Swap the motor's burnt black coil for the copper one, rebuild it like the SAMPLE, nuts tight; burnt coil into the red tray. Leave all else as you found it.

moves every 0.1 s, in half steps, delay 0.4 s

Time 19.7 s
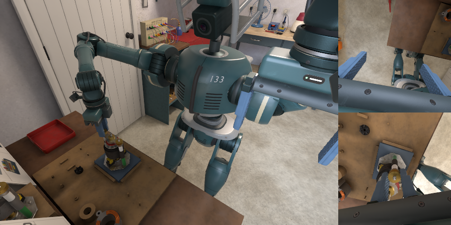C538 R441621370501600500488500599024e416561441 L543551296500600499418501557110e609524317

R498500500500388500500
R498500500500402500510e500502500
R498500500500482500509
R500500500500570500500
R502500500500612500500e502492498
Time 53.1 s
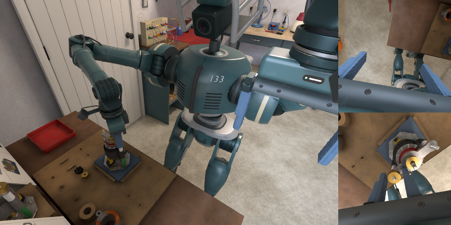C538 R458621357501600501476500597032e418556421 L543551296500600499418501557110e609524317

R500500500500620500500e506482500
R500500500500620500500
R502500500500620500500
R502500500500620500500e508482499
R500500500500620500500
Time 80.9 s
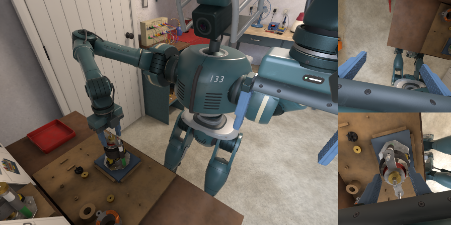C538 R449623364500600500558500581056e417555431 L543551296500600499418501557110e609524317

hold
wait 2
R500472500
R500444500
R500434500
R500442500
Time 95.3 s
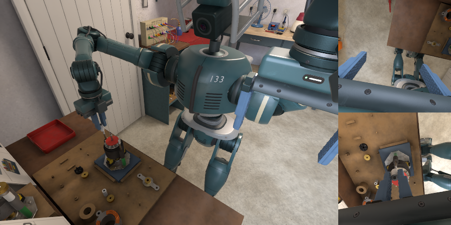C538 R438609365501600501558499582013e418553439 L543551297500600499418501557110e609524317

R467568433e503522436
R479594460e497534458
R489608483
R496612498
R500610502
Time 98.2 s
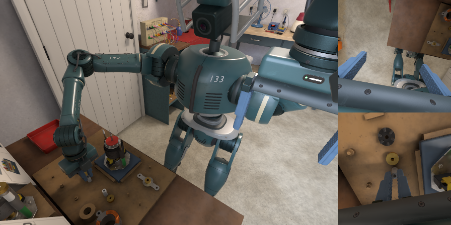C538 R427653343501600501558499582023e417569411 L543551296500600499418501557110e609524317

R500450500500500500538
R500424500
R500408500
R498398498
R500396500
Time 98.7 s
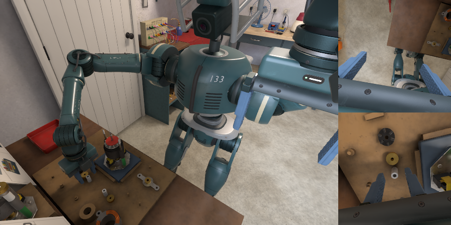C538 R427647343501600501558499581055e417566413 L543551296500600499418501557110e609524317

R509400509e509456517
R521408520e508456523
R541430537e505466535
R560454555
R569480565
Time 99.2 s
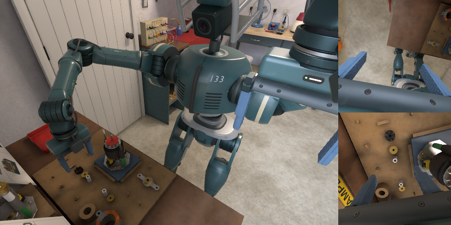C538 R427623343501600501558499582075e418556417 L543551296500600499418501557110e609524317

R573494566
R564502557
R547504542
R526504524e501494514
R509502509
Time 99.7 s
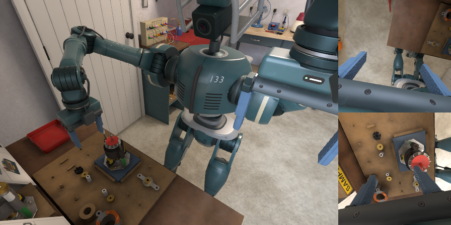C538 R443610358500600501558499582075e419551429 L543551296500600499418501557110e609524317

hold
hold
hold
R500520500
R500542500
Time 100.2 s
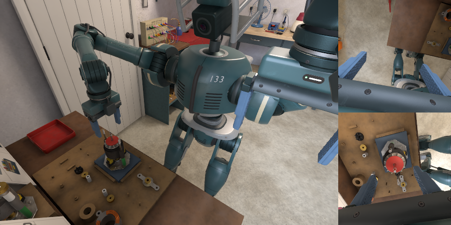C538 R449610364500600501558499581075e419550432 L543551296500600499418501557110e609524317

R500562500
R500568500
R502558500
R500540500
R500520500
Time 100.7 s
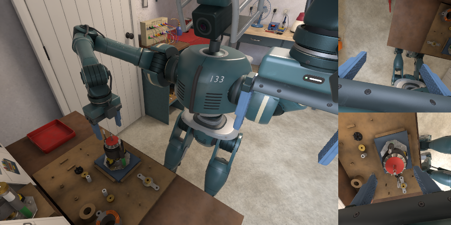C538 R449616364501600501558499582075e417553431 L543551296500600499418501557110e609524317

R500506500
hold
R500500500498500500473
hold
R500500500500500500500
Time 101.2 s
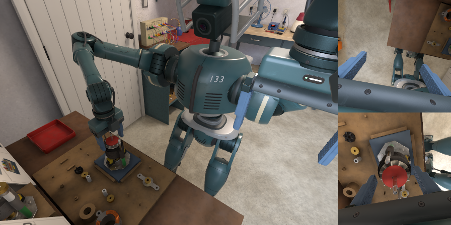C538 R449627364501600501558499582075e416557429 L543551296500600499418501557110e609524317

hold
hold
hold
hold
hold
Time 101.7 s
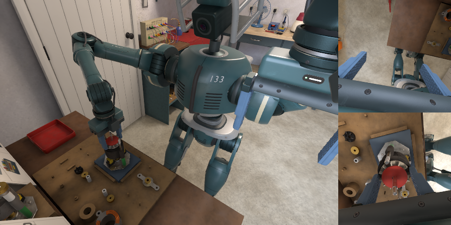C538 R449627364501600501558499582059e416557430 L543551296500600499418501557110e609524317

R500480500
R500458500e505480508
R500440500e509472509
R500432500e509472509
R500440500
R500456500
R500478500
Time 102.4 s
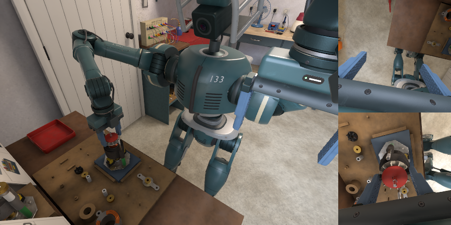C538 R449618364501600501558499582059e417553431 L543551296500600499418501557110e609524317

hold
hold
R488500475
R474500448
R464502425
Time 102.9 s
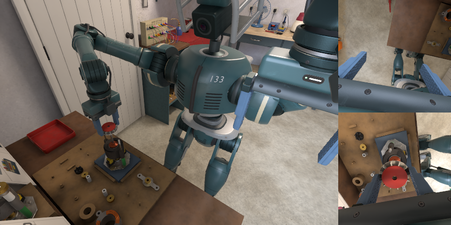C538 R449610364501600501558499582059e419550432 L543551296500600499418501557110e609524317

R458506415e509498434
R457520412e511504429
R460536419e511514433
R471562440e506526446
R481584462
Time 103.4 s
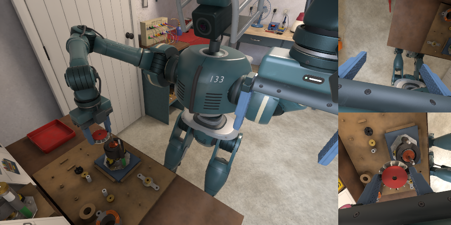C538 R441611347501600501558499582059e420550421 L543551296500600499418501557110e609524317

R489598483
R496602496
R500602500
R502600502
R500594502e499540484
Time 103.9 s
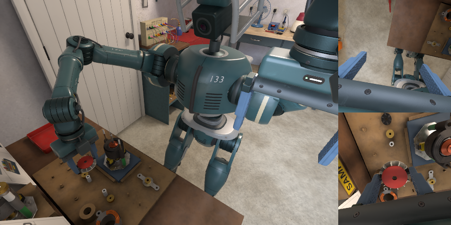C538 R435631335501600501558499582059e421558407 L543551296500600499418501557110e609524317

R500584502e501534484
R500560500
R500536500
R500514500
R500504500
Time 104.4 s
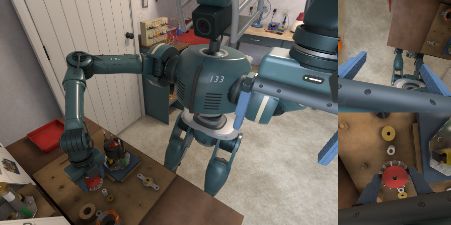C538 R436654335501600501558499582059e420569403 L543551296500600499418501557110e609524317

hold
hold
R500500500
hold
hold
hold
R500500500500500500516
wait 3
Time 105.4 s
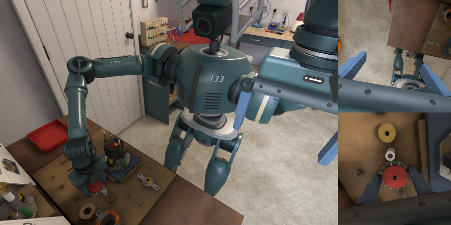C538 R436658335501600500558499582059e420571402 L543551296500600499418501557110e609524317

R500490500
R500460500
R500428498500500500511
R500404498
R500394500
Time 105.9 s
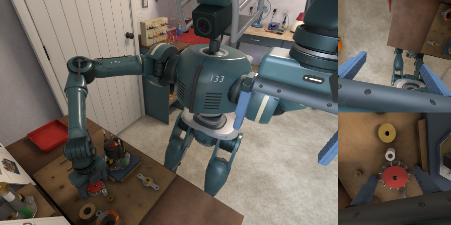C538 R436658335501600501558499582075e420571402 L543551296500600499418501557110e609524317

R498388500
R502388502e507448517
R505392512e508446521
R514404529
R530428558
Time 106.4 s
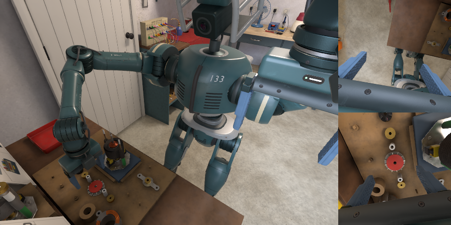C538 R435630335500600500558500582086e420560407 L543551296500600499418501557110e609524317

R540454581
R545480594
R545498592
R538504575e496498558
R526502550e499498538
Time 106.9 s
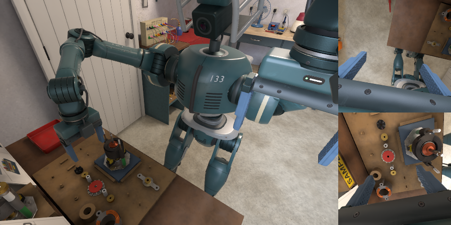C538 R441610347500600500558500582086e420550419 L543551296500600499418501557110e609524317

R512502523
hold
R500502500
hold
R500512500
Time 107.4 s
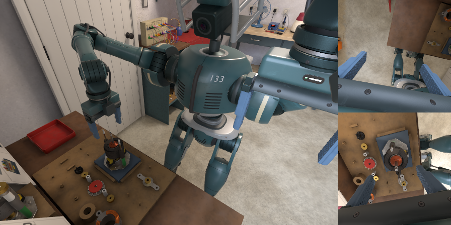C538 R449610363500600500558499582086e418550432 L543551296500600499418501557110e609524317

R500538500
R500566500
R500588500
R500592500e491528485
R500574500
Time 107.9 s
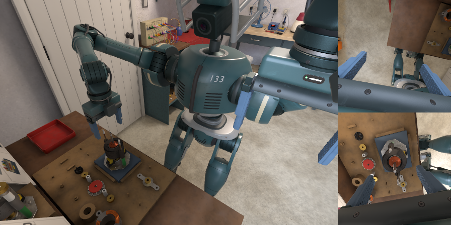C538 R449613363501600501558499582086e418552432 L543551296500600499418501557110e609524317

R500548500
R500522500
R500506500
hold
R500500500500500500474
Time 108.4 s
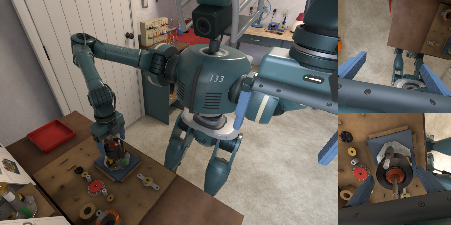C538 R449633364501600501558499582086e416558428 L543551296500600499418501557110e609524317

hold
hold
hold
hold
hold
hold
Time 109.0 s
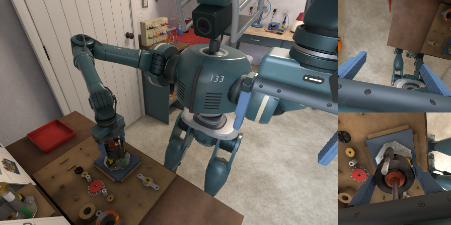C538 R449634364501600501558499582072e416559428 L543551296500600499418501557110e609524317

hold
R500472500
R500444500
R500418498
R500404498
R500402498e511464513
R500408500e513462511
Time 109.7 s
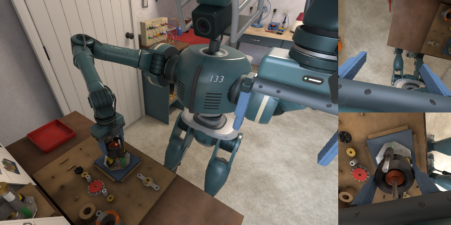C538 R449629364501600501558499582072e416557429 L543551296500600499418501557110e609524317

R502420500e512470507
R500436500e510478505
R500464500e506486502
hold
hold
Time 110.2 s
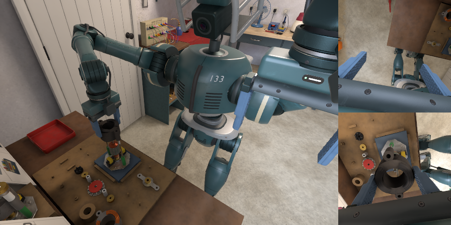C538 R449606364501600501558499582072e419549432 L543551296500600499418501557110e609524317

hold
hold
hold
R471496514
R440496529
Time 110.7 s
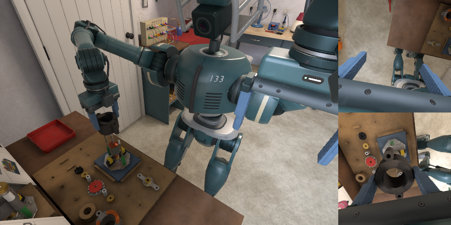C538 R449602363501600501558499582072e420547433 L543551296500600499418501557110e609524317

R414496544
R404496549
R400502550e499534564
R400506550e503530560
R402512551
R404520551
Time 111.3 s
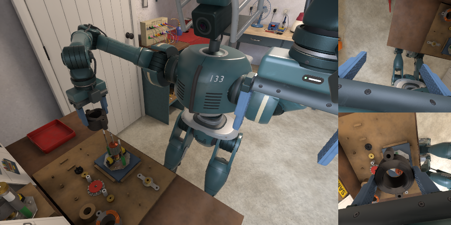C538 R430602373501600501558499582072e418555445 L543551296500600499418501557110e609524317

R404526551
R404530549
R404530549
R404530549
R404530547
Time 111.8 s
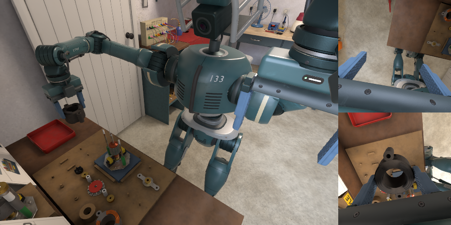C538 R403609386501600500558499582072e419564458 L543551296500600499418501557110e609524317

R406532547e498502498
R408536545502500500500e497498490
R415544542e495498484
R431566533
R450580524500500502500
